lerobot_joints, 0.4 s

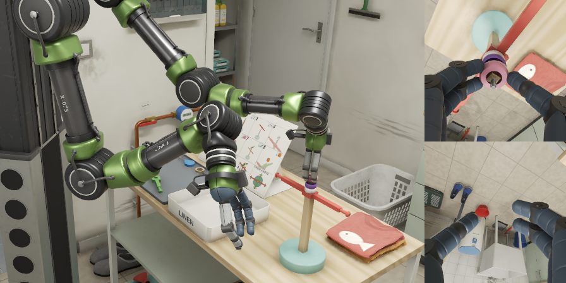R joints 8 5 121 -47 -100 -100, 513 -377 376, 35 -15 -92, 19 98 -9, 38, tips 0 -28 145, 12 27 147, -12 27 146. L joints -20 41 56 -41 -98 -90, 687 83 299, 1 1 -100, 25 97 1, 25, tips 0 22 145, 12 -21 147, -12 -21 147. Torso joints 816. Base. Camera 549 -1253 964, -11 91 -40, 99 13 3
{"right_j1.pos": 8.2, "right_j2.pos": 4.9, "right_j3.pos": 121.1, "right_j4.pos": -46.7, "right_j5.pos": -100.4, "right_j6.pos": -99.6, "right_grip.pos": 30, "right_thumb_x.pos": 0.0, "right_thumb_y.pos": -28.3, "right_thumb_z.pos": 145.4, "right_index_x.pos": 11.5, "right_index_y.pos": 27.2, "right_index_z.pos": 146.6, "right_middle_x.pos": -11.5, "right_middle_y.pos": 27.2, "right_middle_z.pos": 146.5, "left_j1.pos": -19.6, "left_j2.pos": 40.9, "left_j3.pos": 56.0, "left_j4.pos": -41.1, "left_j5.pos": -97.9, "left_j6.pos": -90.3, "left_grip.pos": 20, "left_thumb_x.pos": 0.0, "left_thumb_y.pos": 21.7, "left_thumb_z.pos": 144.7, "left_index_x.pos": 11.5, "left_index_y.pos": -20.6, "left_index_z.pos": 146.7, "left_middle_x.pos": -11.5, "left_middle_y.pos": -21.1, "left_middle_z.pos": 146.5, "t1.pos": 816.1, "forward.pos": 0.0, "left.pos": 0.0, "turn_left.pos": 0.0}

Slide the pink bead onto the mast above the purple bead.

{"right_j1.pos": 8.2, "right_j2.pos": 4.9, "right_j3.pos": 121.1, "right_j4.pos": -46.7, "right_j5.pos": -100.4, "right_j6.pos": -99.6, "right_grip.pos": 30, "right_thumb_x.pos": 0.0, "right_thumb_y.pos": -28.4, "right_thumb_z.pos": 145.4, "right_index_x.pos": 11.5, "right_index_y.pos": 26.5, "right_index_z.pos": 146.5, "right_middle_x.pos": -11.5, "right_middle_y.pos": 27.4, "right_middle_z.pos": 146.5, "left_j1.pos": -19.6, "left_j2.pos": 40.9, "left_j3.pos": 54.5, "left_j4.pos": -40.9, "left_j5.pos": -96.7, "left_j6.pos": -89.2, "left_grip.pos": 9, "left_thumb_x.pos": 0.0, "left_thumb_y.pos": 20.7, "left_thumb_z.pos": 144.7, "left_index_x.pos": 11.5, "left_index_y.pos": -19.5, "left_index_z.pos": 146.7, "left_middle_x.pos": -11.5, "left_middle_y.pos": -20.1, "left_middle_z.pos": 146.5, "t1.pos": 816.1, "forward.pos": 0.2, "left.pos": 0.0, "turn_left.pos": 0.0}
